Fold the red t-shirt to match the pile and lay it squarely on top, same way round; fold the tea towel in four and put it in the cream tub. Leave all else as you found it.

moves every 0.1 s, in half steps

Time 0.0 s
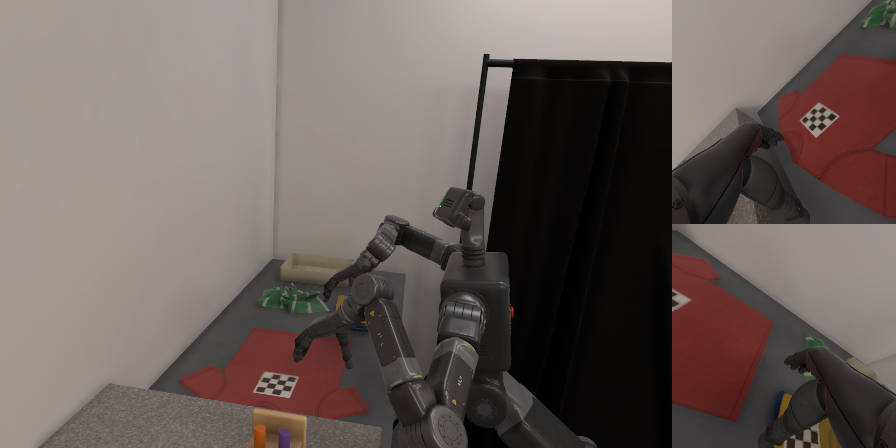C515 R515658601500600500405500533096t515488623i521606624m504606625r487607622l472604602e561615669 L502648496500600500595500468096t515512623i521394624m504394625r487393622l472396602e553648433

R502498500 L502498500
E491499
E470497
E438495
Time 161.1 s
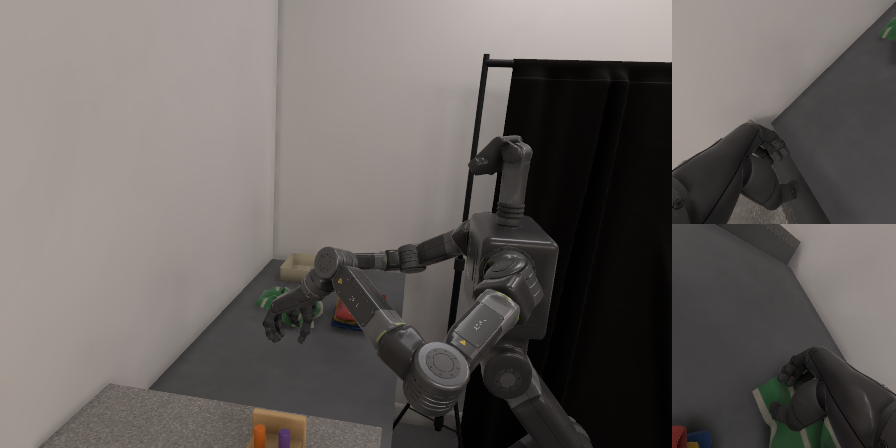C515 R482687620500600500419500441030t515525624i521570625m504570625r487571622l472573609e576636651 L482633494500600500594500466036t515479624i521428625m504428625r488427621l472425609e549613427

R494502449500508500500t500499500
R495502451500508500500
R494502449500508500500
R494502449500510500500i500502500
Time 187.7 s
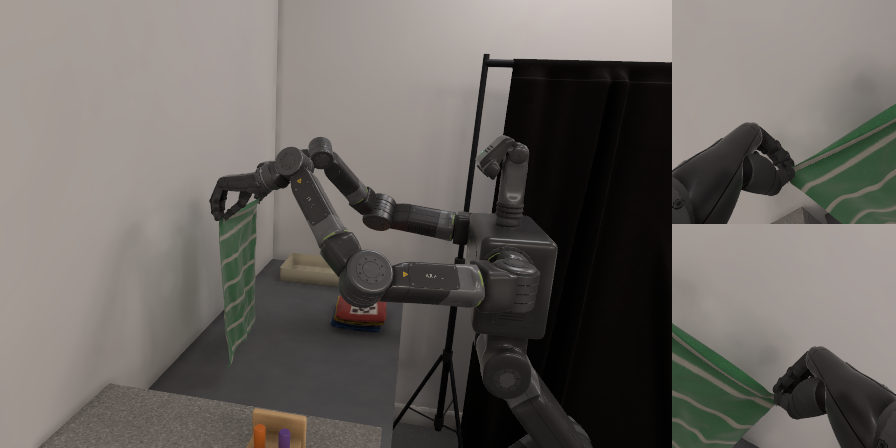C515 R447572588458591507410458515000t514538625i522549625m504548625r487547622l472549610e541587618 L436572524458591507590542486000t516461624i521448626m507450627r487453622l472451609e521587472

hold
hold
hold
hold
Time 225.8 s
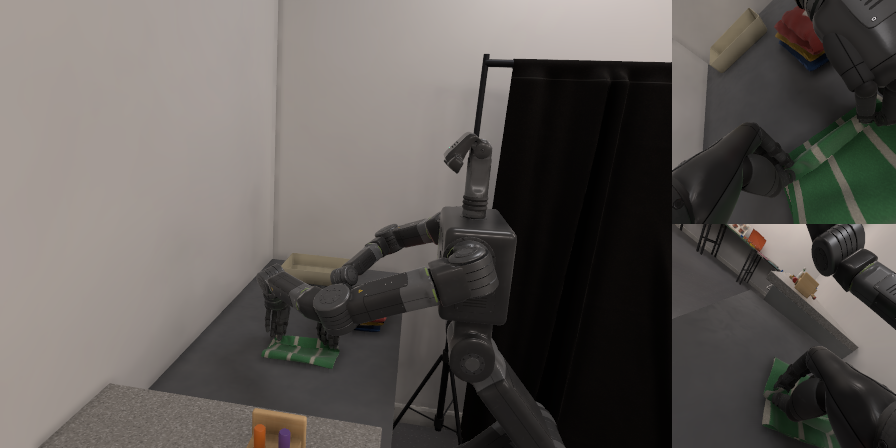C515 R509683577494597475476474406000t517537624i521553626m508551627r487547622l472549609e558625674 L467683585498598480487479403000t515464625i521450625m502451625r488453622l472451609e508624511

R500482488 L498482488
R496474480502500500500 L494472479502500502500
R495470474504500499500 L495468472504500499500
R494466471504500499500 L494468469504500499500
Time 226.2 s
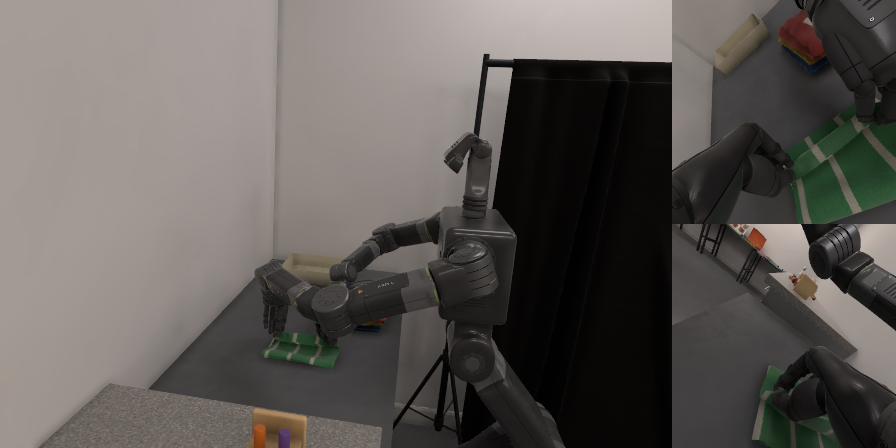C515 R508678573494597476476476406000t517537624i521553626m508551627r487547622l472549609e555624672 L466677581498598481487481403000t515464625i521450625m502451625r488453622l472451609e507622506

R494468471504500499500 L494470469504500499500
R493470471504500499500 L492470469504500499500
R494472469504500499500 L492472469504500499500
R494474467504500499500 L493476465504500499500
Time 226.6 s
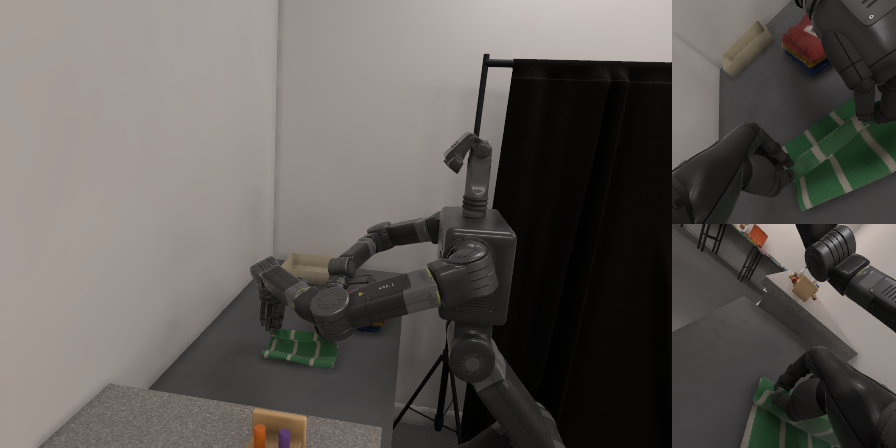C515 R507672567495598479476478405000t517537624i521553626m508551627r487547622l472549609e550622668 L464672575498599484487484402000t515464625i521450625m502451625r488453622l472451609e507621500

R493476463 L492478459e497488464
R492476457502500500500 L492478455502500500500
R491478453504500499500 L489478451502500500500
R492480455 L491482451502500500500
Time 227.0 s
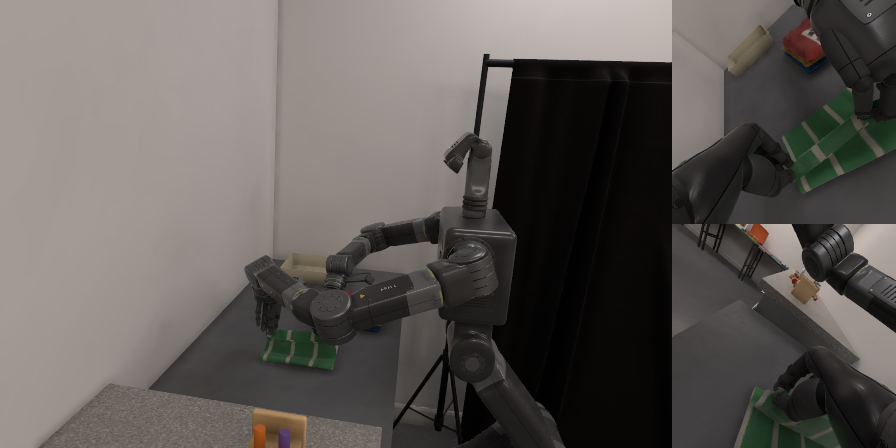C515 R505668558496598481476481405000t517537624i521553626m508551627r487547622l472549609e543621662 L462668566498599486487486402000t515464625i521450625m502451625r488453622l472451609e507619492

R492482457502502502500 L492484455502500500500
R494486467502502502500 L493486465502500500500
R498490476502500500500 L496490476502500500500
R499504496500500500500 L499506494
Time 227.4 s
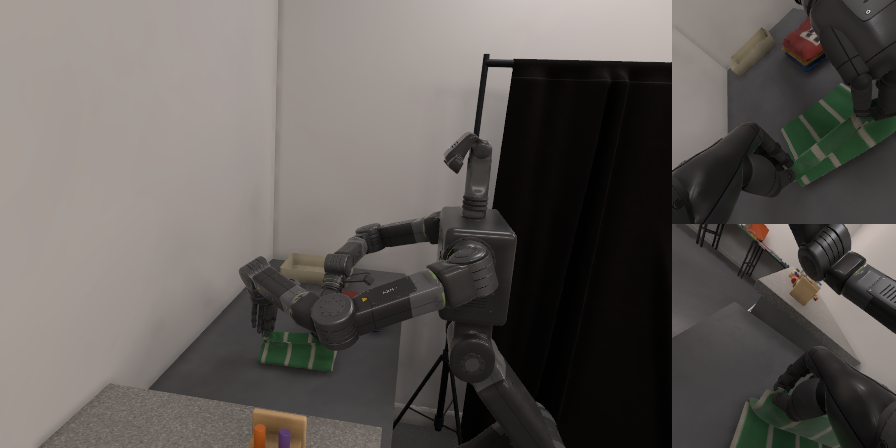C515 R503666552496598483475482405000t517537624i521553626m508551627r487547622l472549609e538620656 L460666559498599487487487402000t515464625i521450625m502451625r488453622l472451609e508619486

R502518512498500500500 L502520510498500500500
R505528526496500501500e518508519 L504528522496500501500
R508530529496500501500 L505526526496500501500
R508526533496500503500 L507524529496500501500
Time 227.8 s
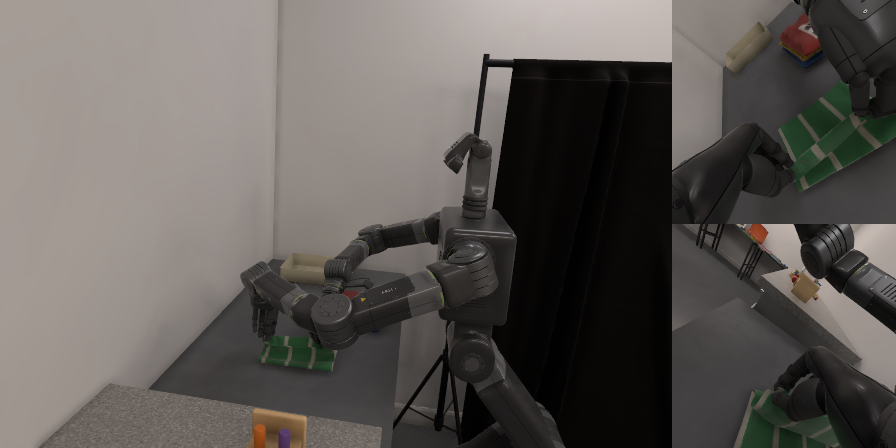C515 R504672556495598481475480405000t517537624i521553626m508551627r487547622l472549609e541622659 L461672563498599485487485402000t515464625i521450625m502451625r488453622l472451609e507621490

R509522535496500501500 L508522533496500501500
R508522533496500501500 L508520533496500501500
R508524533496500501500 L508522531496500501500
R508524531496500501500 L507524529496500501500
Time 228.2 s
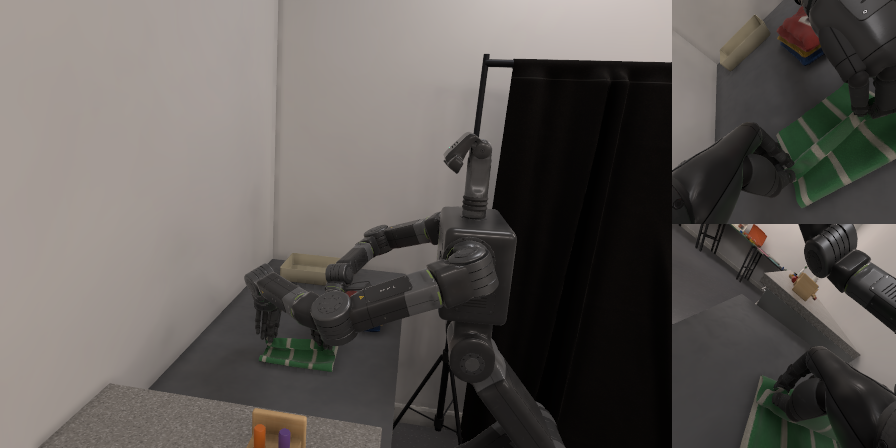C515 R505677564494597478476477406000t517537624i521553626m508551627r487547622l472549609e547624664 L462677570498598482487482402000t515464625i521450625m502451625r488453622l472451609e507622496

R507526529496500501500 L507524527496500501500
R506524523 L506522521496500503500
R506522519498500500500 L505520517
R505516513 L504516511498500500500
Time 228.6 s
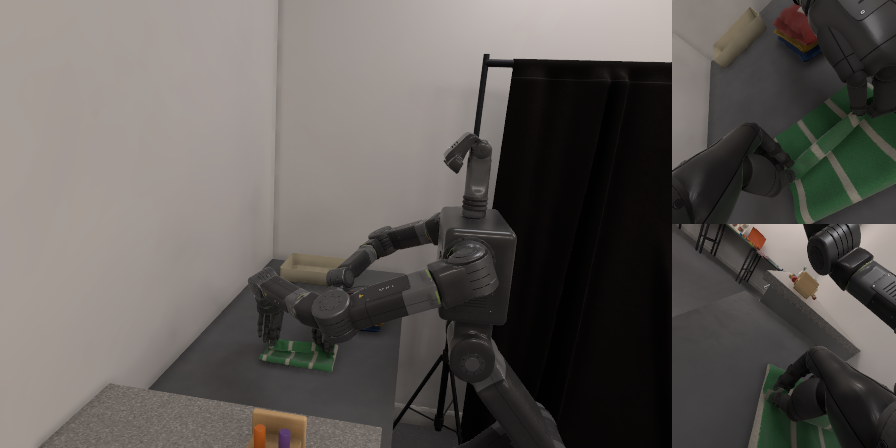C515 R506682568494597475476475406000t517537624i521553626m508551627r487547622l472549609e552626668 L463682574498598480487480403000t515464625i521450625m502451625r488453622l472451609e508624502

R503512507498500502500 L501510508498500500500
R503506504
hold
L502498498
hold
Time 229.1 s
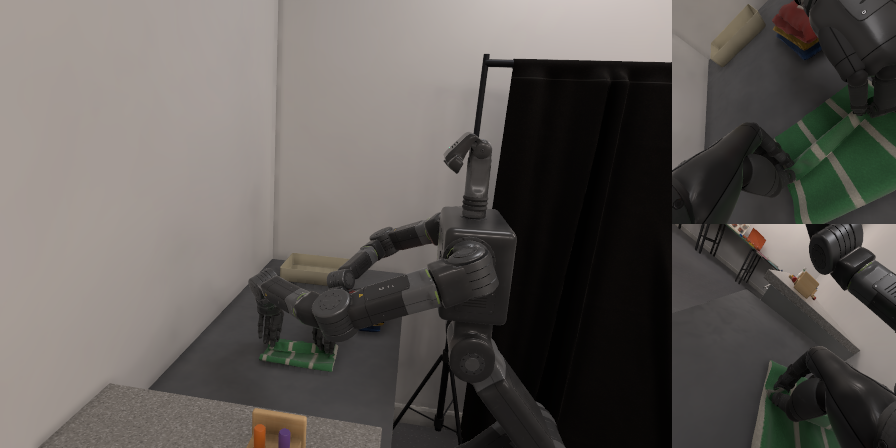C515 R506683569493597475476474406000t517537624i521553626m508551627r487547622l472549609e553627668 L463683575497598479487479403000t515464625i521450625m502451625r488453622l472451609e508624504

hold
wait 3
R502498500502500500500t503536482 L502498500502500500500t505462481
R502498502504500499500t501525489i499487494m497493495r500507501l498507501 L502498502504500499500t503473488i498512494m502502497r499493501l498494501
R502498502506500497500t499500498i500509500m497511500r499519501l497517502 L503498504504500499500t501498497i500490500m501486501r498479502l497483502
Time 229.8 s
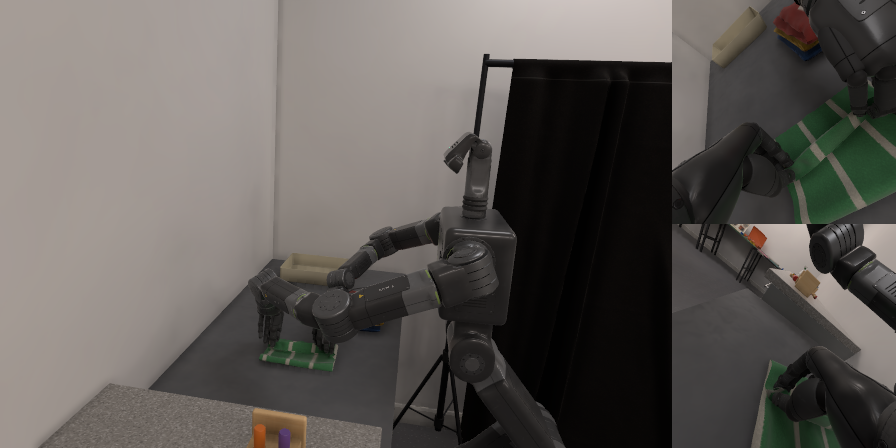C515 R506683570493597476476475406000t517537624i522553626m507552627r487549623l472550610e553627668 L463683576498598481487480403000t515464625i521449626m502450625r488452622l472450610e508624504

R503498504506500497500t498480500i499525499m499523500r499531500l500529500 L503498504504500499500t500520500i500475500m501472501r498469501l500471501
R503498504506500499500t498474501i499523500m499528500r500523500 L503498504506500499500t500527501i501472500m501477501r500478499
Rt499476501i499520499m499519499r502510498l502514499 L502498502506500501500t499524501i501478499m502486499r502490498
R502498502506500499500t500490500i500508499r501506498l502508499 L502498502504500501500t500510500i500491499m501492499r501494499l502493498
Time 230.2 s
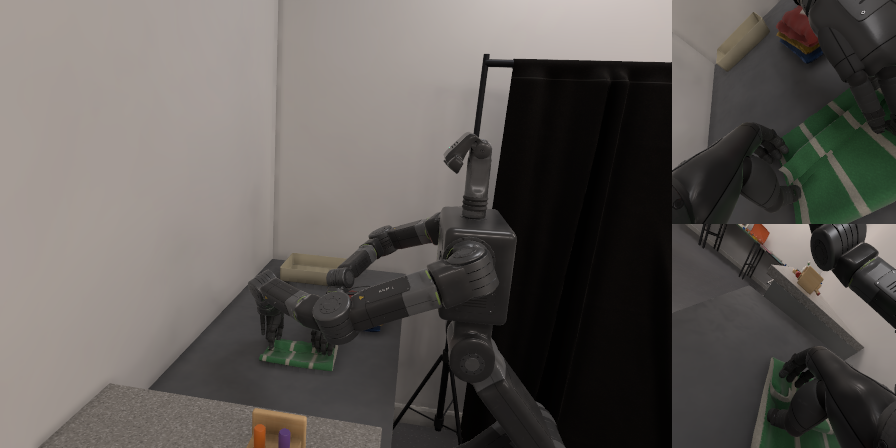C515 R506683571495598480476479405048t515515625i521577626m504579626r487577623l471578610e552626668 L463683577498599484487484402047t515485625i521422626m504425626r487424622l471422611e508625503

R502498502506500499500 L502498502504500499500t500501500
R502498502506500499500r500504500 L503498504506500499500t500499500r500496500l501497499
R502498502506500499500 L503498504506500499500
R502496502506500499500 L503496504504500499500l500499500
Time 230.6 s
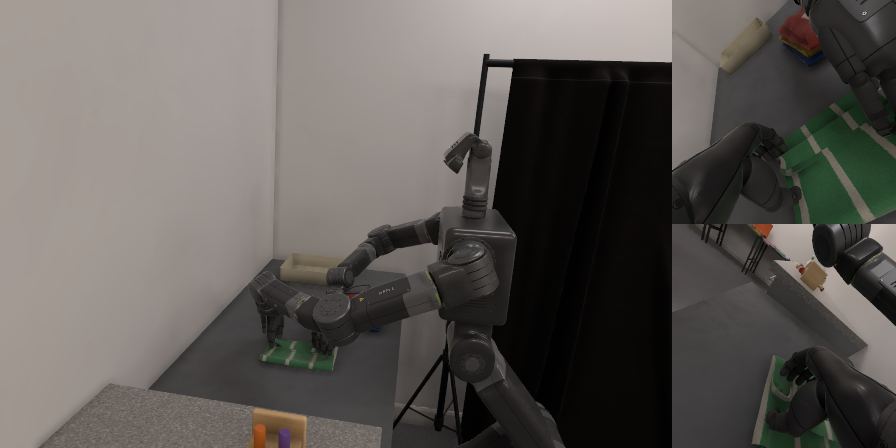C515 R506683572496599484475484404053t515513624i521581625m504580626r488581622l473583609e551625668 L463683578499599488487488402052t515487624i521419625m504419625r487419622l473417609e509626503

R502496502504500499500 L502498502504500499500
R502498502504500499500 L503498504506500499500
R503500504506500499500 L502498502506500499500
R503498504506500499500 L502498502504500499500
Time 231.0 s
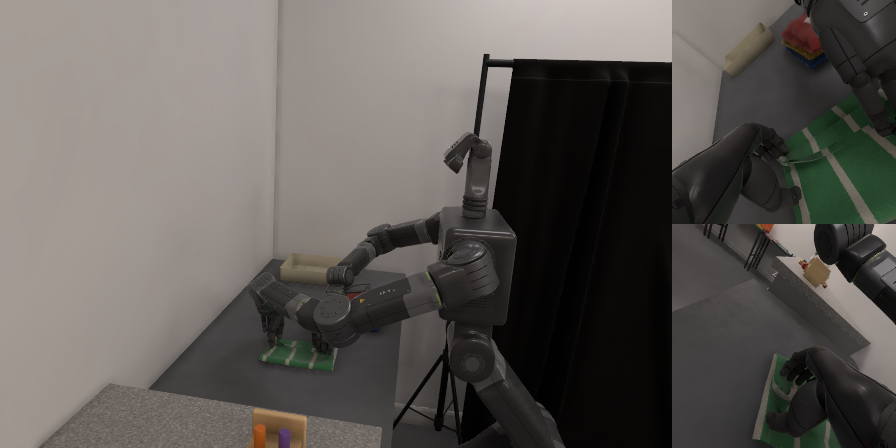C515 R506683572496599487475487404053t515513624i521581625m504580626r488581622l473583609e550624668 L463683579499600491487491401052t515487624i521419625m504419625r487419622l473417609e509627503

R502498502506500497500 L502498502504500501500e499498496
hold
L502498500
hold
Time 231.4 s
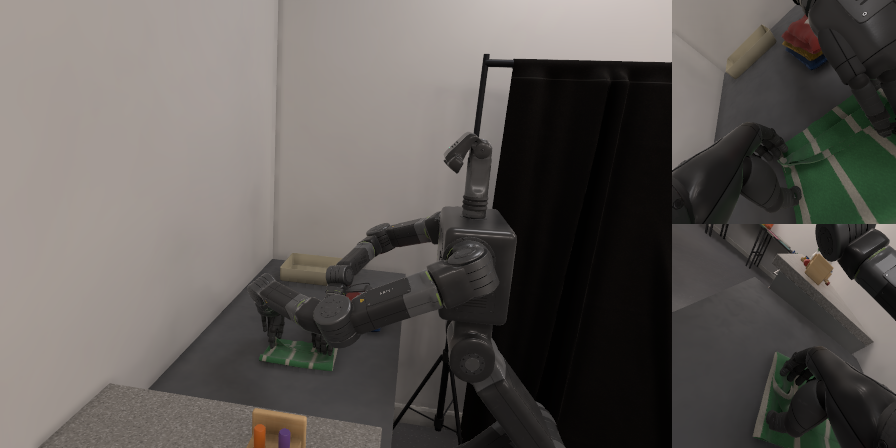C515 R507683573498599490475489404053t515513624i521581625m504580626r488581622l473583609e550623667 L463683579499600493487493401052t515487624i521419625m504419625r487419622l473417609e509627502

hold
hold
R500500502504500499500 L504498501502500500500
R499500506508500499500 L507500505506500499500
R498500511512500498500 L510504510508500499500
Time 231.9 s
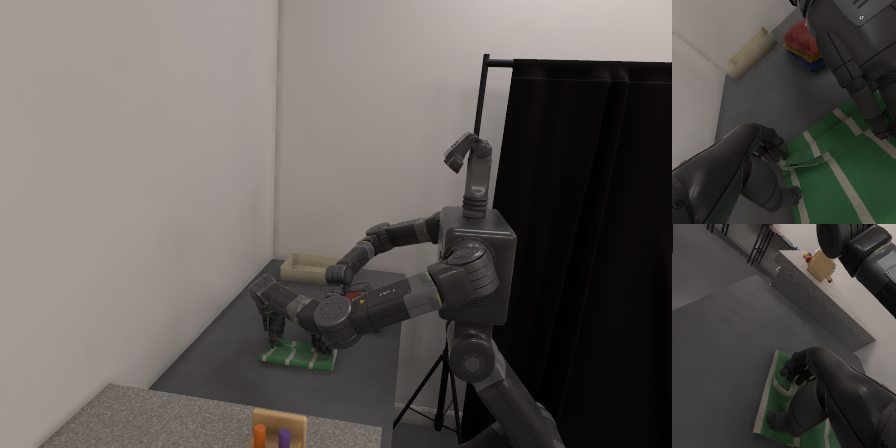C515 R506684574498600492475492403053t515513624i521581625m504580626r488581622l473583609e549623667 L464684580499600494487494401052t515487624i521419625m504419625r487419622l473417609e509627502

R498502513514500497500 L513504514510500498500
R499500516512500498500 L514500520510500498500
R499498518508500499500e495484505 L512498520
R500496520506500499500 L510498521504500499500
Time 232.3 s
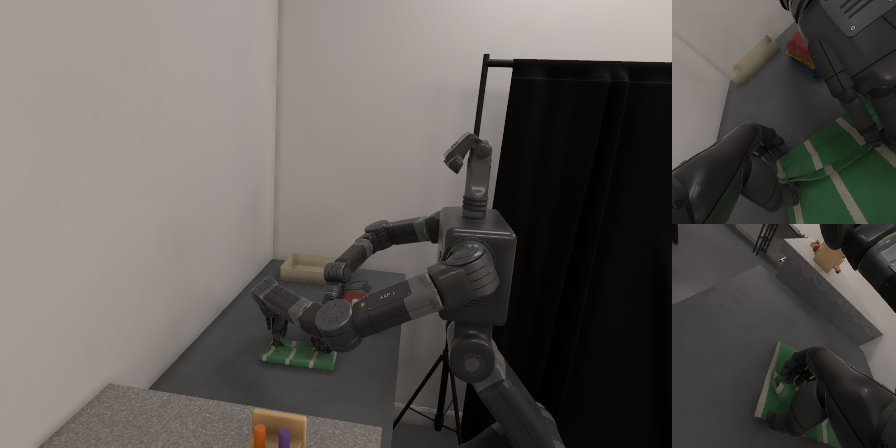C515 R506684578500600500475500403053t515513624i521581625m504580626r488581622l473583609e548620667 L466684584500600500487500401052t515487624i521419625m504419625r487419622l473417609e510630503

R502498522 L510498521504500499500
R502496522504500499500 L510496522504500499500
R504496522504500497500 L510496522504500501500
R504496522504500497500 L508496521504500501500
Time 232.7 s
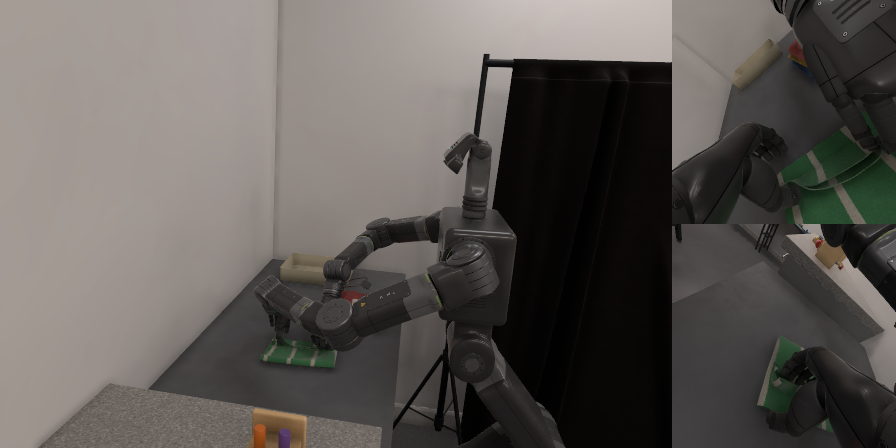C515 R506684583501600503475503403053t515513624i521581625m504580626r488581622l473583609e549618669 L468684589500600503487503401052t515487624i521419625m504419625r487419622l473417609e511630505

R504498522504500499500 L508498521504500499500
R504498522504500499500 L508498523
R504498522504500499500 L508498523502500500500
R504498524 L506496523
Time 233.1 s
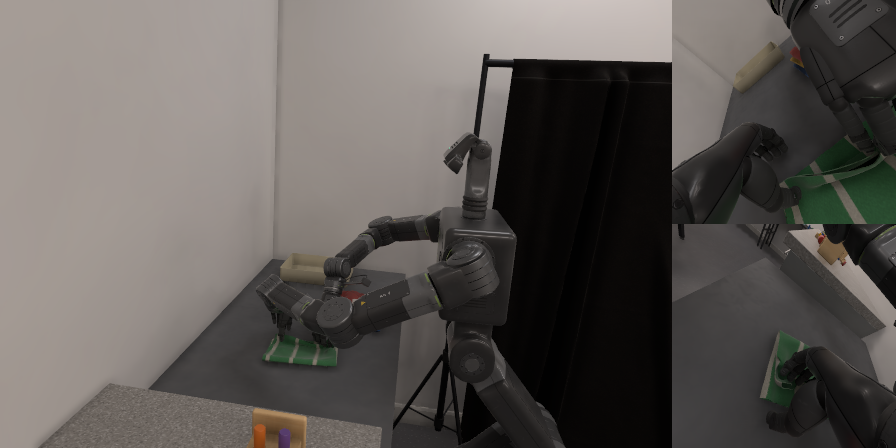C515 R506684588501600505475506403053t515513624i521581625m504581626r488581622l473583609e551617672 L469684594501600505487505401052t515487624i521419625m504419625r487419622l473417609e511631509

R506496523502500500500 L507496525502500500500
R506498523504500499500 L507496525
R506498521 L506496523502500502500
R505498515504500499500 L504496520502500502500
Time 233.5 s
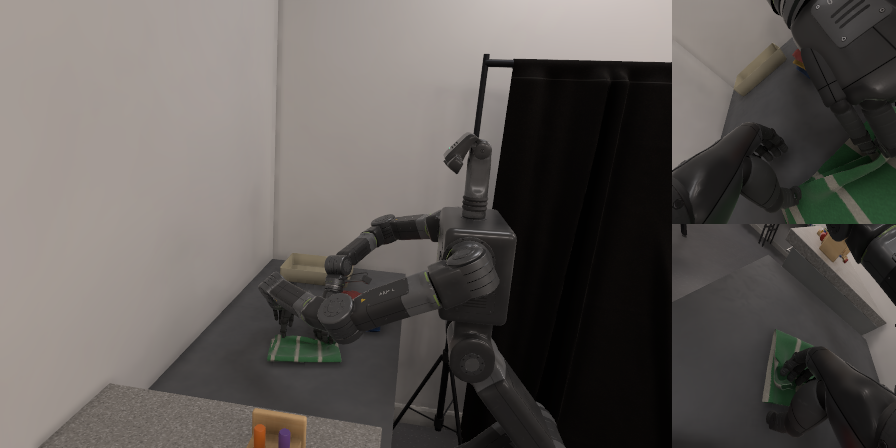C515 R507684593502600507475507403053t515513624i521581625m504581626r488581622l473583609e554616674 L470684600501600506487506401052t515487624i521419625m504419625r487419622l473417609e512630513

R504496511 L505496515
R503494506 L505494513502500500500
R503490504 L504490509
R502484502 L503484507
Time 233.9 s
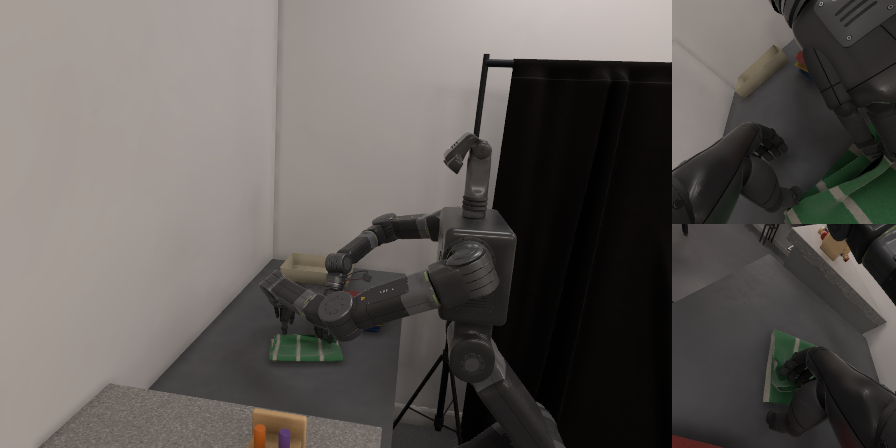C515 R508682595502600508475508403053t515513624i521581625m504581626r488581622l473583609e555615675 L470683603501600507487507401052t515487624i521419625m504419625r487419622l473417609e512630516

R502478502 L503478507
R502474500 L503474506e493482503
R502472500 L503470506
R502470500 L502472502
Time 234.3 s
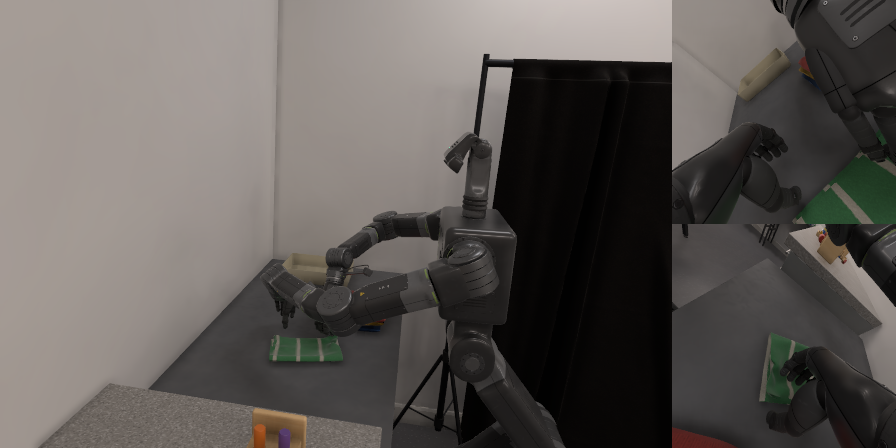C515 R508677595502600508475508403053t515513624i521581625m504581626r488581622l473583609e555613676 L471678605501600507487507401052t515487624i521419625m504419625r487419622l473417609e511627516

R502474500 L502474500
R500478498 L502478498
R502484498 L502482500
R502490498
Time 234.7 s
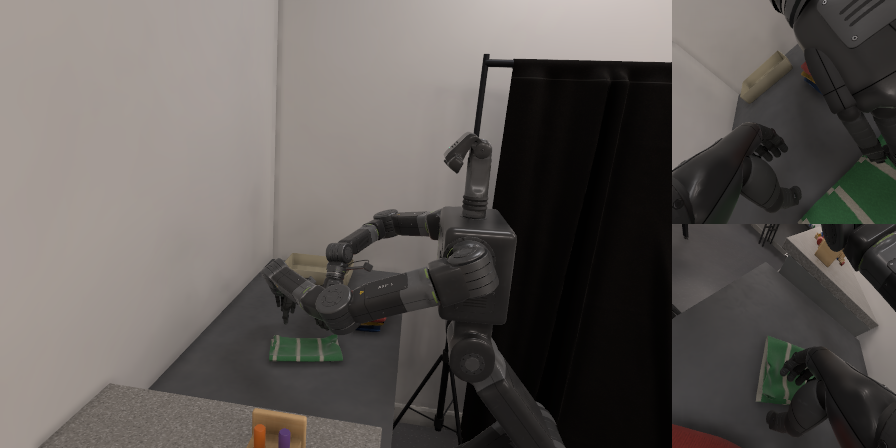C515 R508674595502600508475508403053t515513624i521581625m504581626r488581622l473583609e555611677 L471674605501600507487507401052t515487624i521419625m504419625r487419622l473417609e510626516

hold
hold
R501496494500506500500t500503500i500497501m500497500r500497500l500498500 L502490487500496500500
R502496491498510500500t500507499i500497500m500498499l500497500 L499482474502494500500
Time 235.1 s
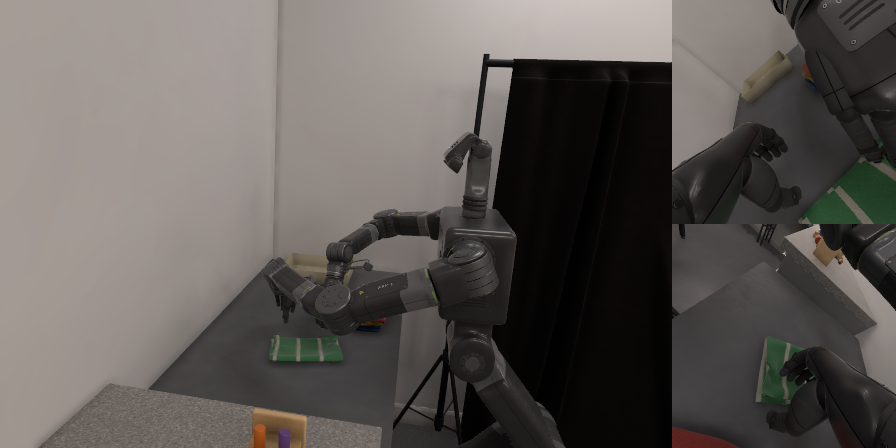C515 R508673595502600508473508404050t515514624i521579625m504579626r488579622l473582609e555611677 L471673604501600507489507401052t515487624i521419625m504419625r487419622l473417609e510626515

R502494487498516502500t500503500i500498500m500498500r500498500l500499500 L498474458504490499500
R501494486498522502500t500507500i500497500m500498500l500499500 L499470449504486499500
R503494485498524502500t500498500i500500501m500499500 L500468445504484501500
R503494485496524503500t500498500i500500501e502498502 L502468445504484499500
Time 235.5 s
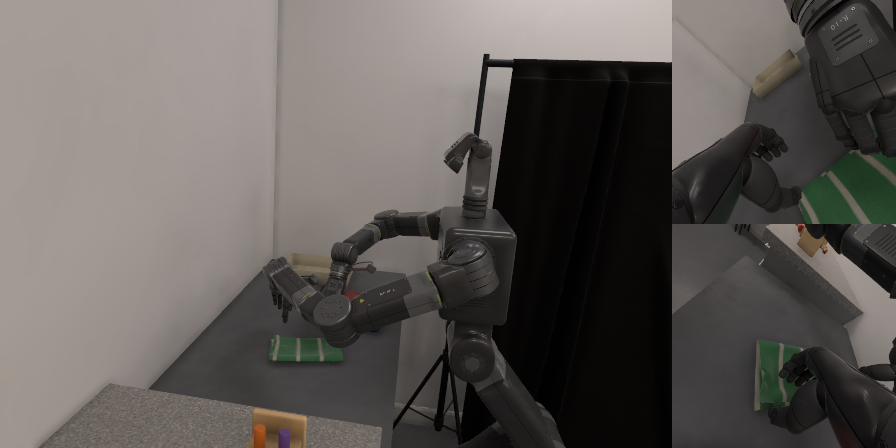C515 R508673592502600506458506409044t515518624i521577626m504577625r488578622l473580609e556612677 L470667594500600510498510400052t515487624i521419625m504419625r487419622l473417609e509626502

R504494487496524501500i500501500 L502468445502484500500
R502496487496524501500 L502468445502484500500
R502496487496524503500 L503470442504484499500
R502496487498524502500 L504472444504484499500e508492435
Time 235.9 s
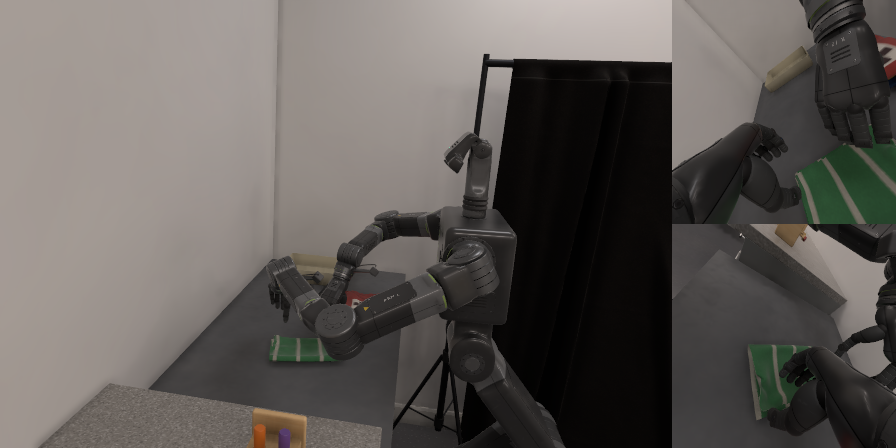C515 R508672590502600503443503418046t515516624i521578626m504577625r488578622l473580609e556612677 L471661582499599512510512401052t515487624i521419625m504419625r487419622l473417609e510626488

R504496487498524502500 L504474444504484499500
R502498487496522503500 L504474444504484499500
R502498487496522503500 L505478442502484500500
R502498487498522502500 L507478442502482502500
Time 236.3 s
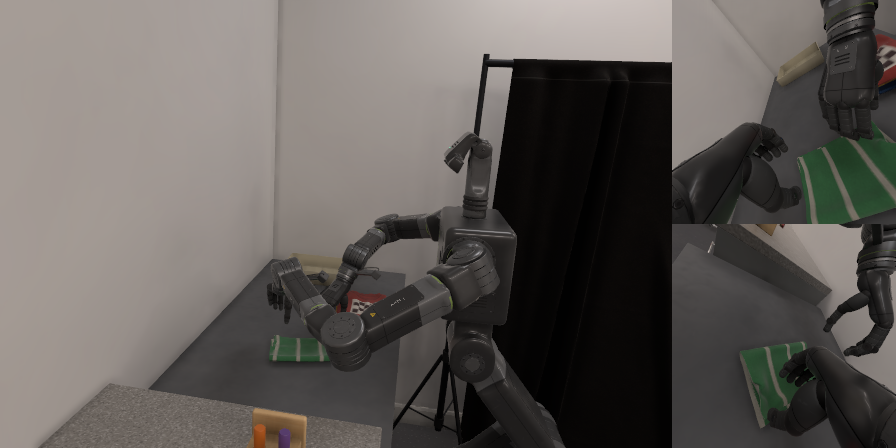C515 R508672588501600501432501427046t515516624i521578626m504577625r488578622l473580609e557616677 L471657572497599514520514403052t515487624i521419625m504419625r487419622l473417609e513625475

R504500487499522504500 L507478442502480502500
R504500489499522504500 L510478443502480502500
R504500489499522504500 L510480443502480500500
R502500489497522505500 L512482443502480500500
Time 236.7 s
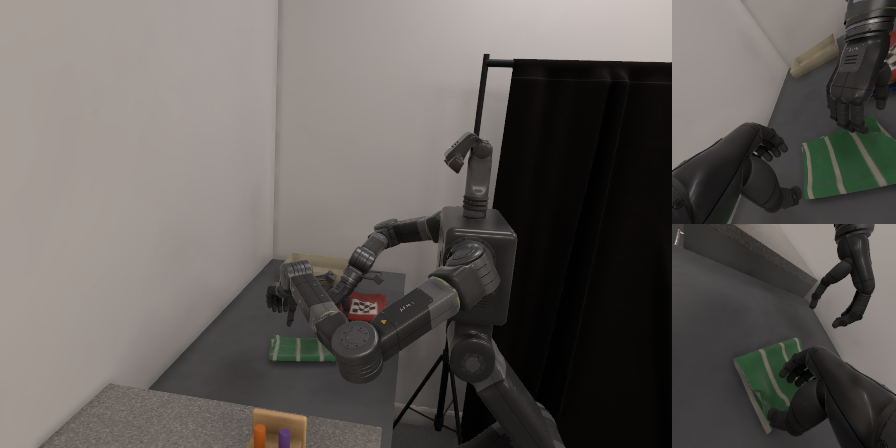C515 R509672585498600499420498440046t515516624i521578626m504577625r488578622l473580609e557620675 L473653559494599515536516408052t515487624i521419625m504419625r487419622l473417609e519623463

R502502489497520505500 L513480441502480502500
R504504489499520504500 L513480441502480502500
R504504491499522504500 L516482442502480502500
R502504491498522502500 L516482442502480502500
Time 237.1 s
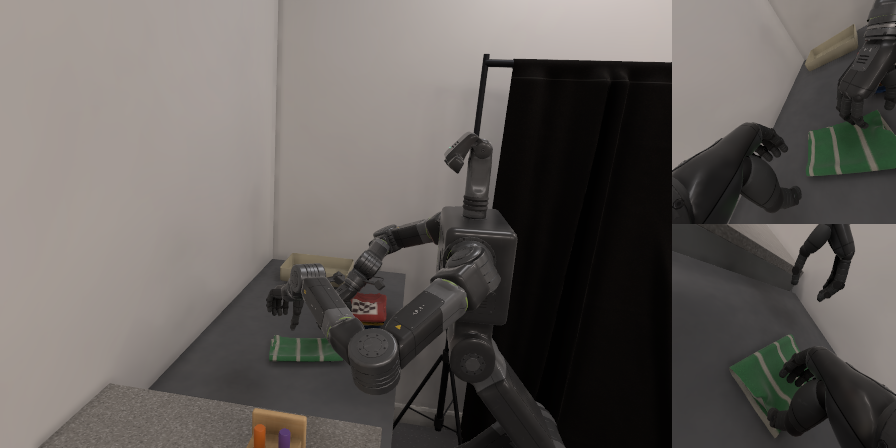C515 R509673583495600498412495454046t515516624i521578626m504577625r488578622l473580609e556625672 L476649546490598516549519415052t515487624i521419625m504419625r487419622l473417609e526621451

R502502491498522502500 L518484444502480500500
R502504491499522504500e491518483 L518484444502480500500
R503506493497520505500e493518483 L520484445502480500500
R501506494499522504500 L520484445502480502500e544470451
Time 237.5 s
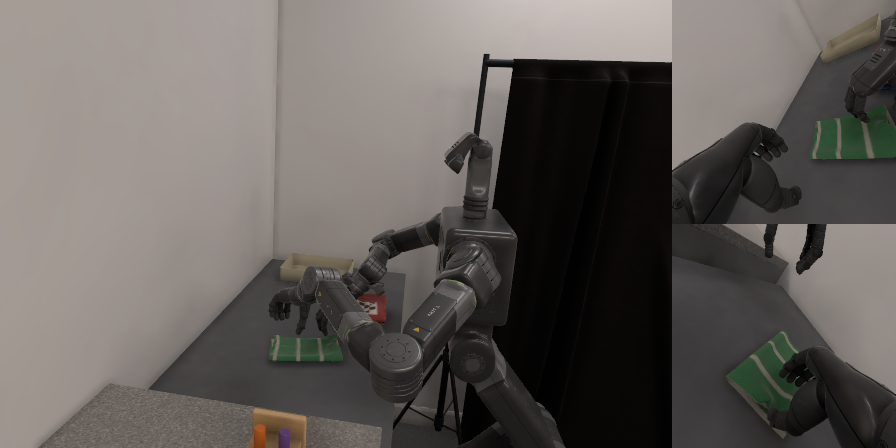C515 R509675581492600497406492468046t515516624i521578626m504577625r488578622l473580609e555629669 L480646535487598516561520423052t515487624i521419625m504419625r487419622l473417609e535617441

R501510494499522504500 L523486447503480504500
R501514496499524504500 L523486449503478504500
R502522498499522504500 L524488455505480503500
R502520498501520504500 L523490461505482503500
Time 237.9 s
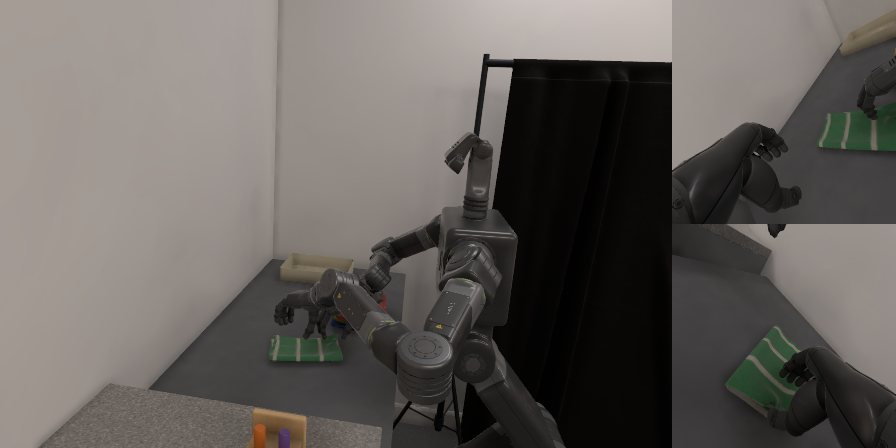C515 R509678580489599498402489484046t515516624i521578626m504577625r488578622l473580609e555636664 L484643524482597517571524434052t515487624i521419625m504419625r487419622l473417609e545611432

R502516500500514502500 L519492472503486504500
R502512500500510502500 L513494481500490502500
L506496491
hold
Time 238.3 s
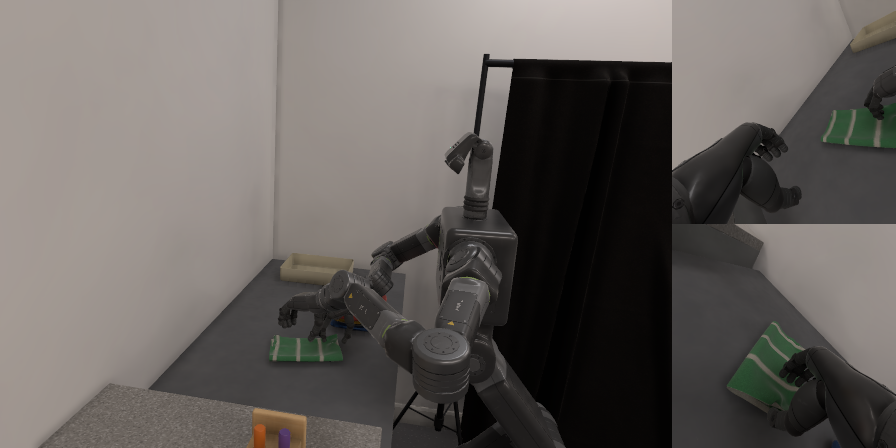C515 R509680580488599499401488490046t515516624i521578626m504577625r488578622l473580609e555639661 L487643520480597516575526439052t515487624i521419625m504419625r487419622l473417609e551607428

hold
hold
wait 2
R499500504 L501500506
R499500506
